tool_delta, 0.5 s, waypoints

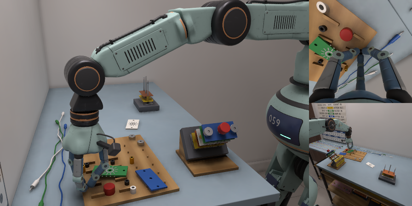R -157 372 535, -5 100 -3, -91 -6 -40, 8, tips 0 -11 147, 11 6 146, -11 7 147. Base. Camera 405, 0 32 95, 100 0 0

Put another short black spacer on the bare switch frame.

R438456459501501490492t500503499i497498499m504497498 B500500500
